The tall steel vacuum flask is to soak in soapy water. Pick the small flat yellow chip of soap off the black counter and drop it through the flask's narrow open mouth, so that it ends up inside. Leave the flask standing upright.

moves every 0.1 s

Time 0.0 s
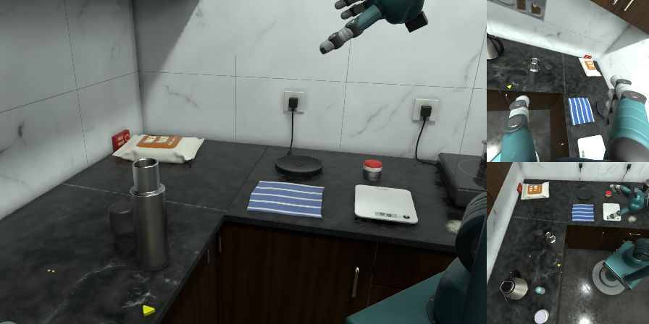C521 R543506442428547551535461585126t500424645i535574647m512574647r488574647l465574647

hold
Ri500503499l500503499
Ri500511495l500511495
Ri500517491l500517491
Ri500519489l500519489
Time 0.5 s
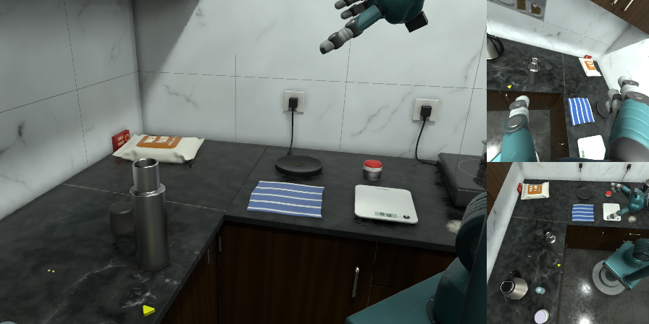C521 R543506442428547551535461585126t500424645i535583643m512574647r488574647l465583643

Ri500516489l500516489
Ri500512491l500512491
Ri500508493l500508493
Ri500505496l500505496
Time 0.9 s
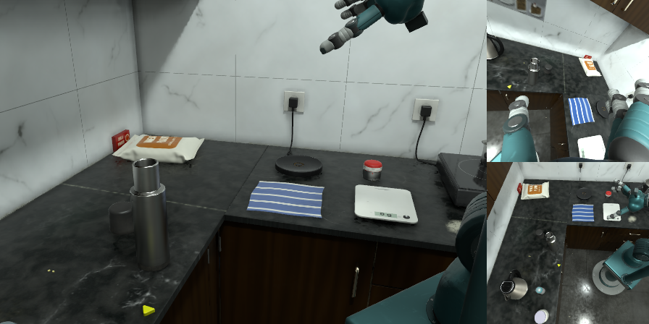C521 R543506442428547551535461585126t500424644i535600631m512574647r488574647l465600631

hold
R498503499500499499500t500504500m500496500r500496500
R494508497500498498500t500507500m500493500r500493500
R488516494501496497500t500510500m500491500r500491500
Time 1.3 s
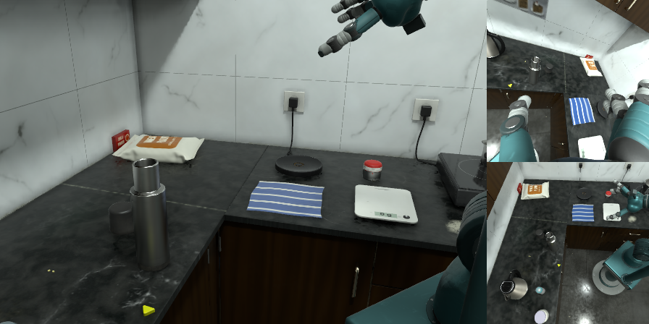C521 R541509441428549549532460586121t500429645i535603629m512568647r488568647l465603629

R483524491501493496500t500510500m500490500r500490500
R478532488502491494500t500509499m500490499r500490499
R473539486502490493500t500508499m500489499r500489499
R468543483502488492500t500507500m500490500r500490500
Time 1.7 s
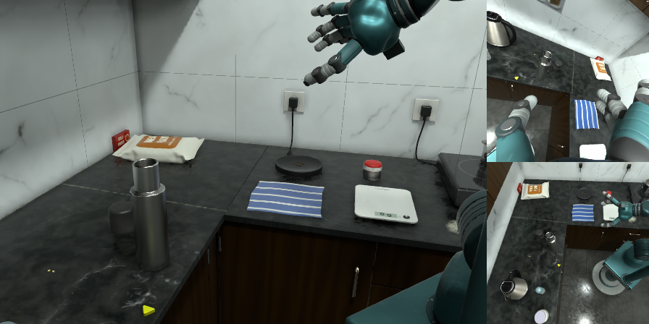C521 R533520437426553543520456588100t500438645i535603629m512556646r488556646l465603629

R468545484502488492500t500507499m500490500r500490500
R467545483502488492500t500507500m500489498r500489498
R468545484502488492500t500508500m500488493r500488493
R468545484502487492500t500509500m500488489r500488489
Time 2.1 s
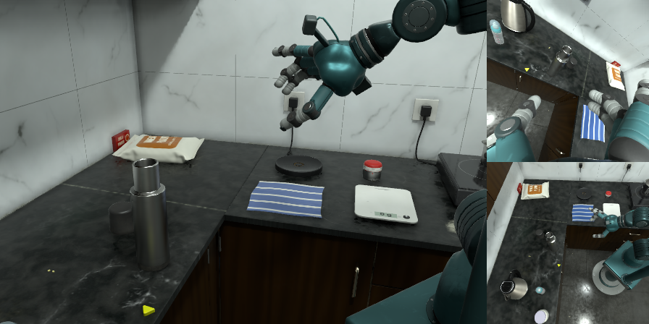C521 R520538430427560533500452588079t500444645i535603629m512542644r488542644l465603629

R468544483502487492500t500510499m500490487r500490487
R468545484502488492500t500510496m500491491r500491491
R468545484502488492500t500511492m500491495r500491495
R468545485502488491500t500510489m500490498r500490498
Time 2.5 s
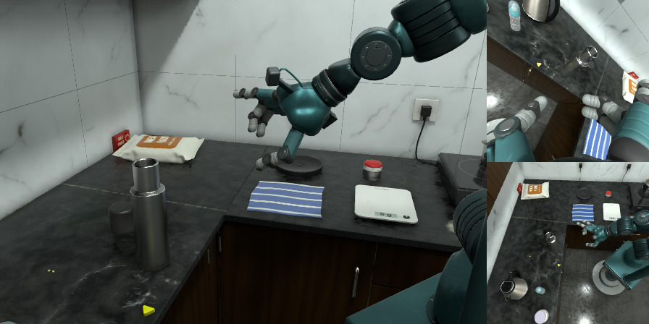C521 R506559423430568521477451584052t500458641i535603629m512528631r488528631l465603629

R468545485502488491500t500509487m500494499r500494499
R467545485501488492500t500509490m500495500r500495500
R467545485501488492500t500509494m500496500r500496500
R468545487502488492500t500508498m500497500r500497500
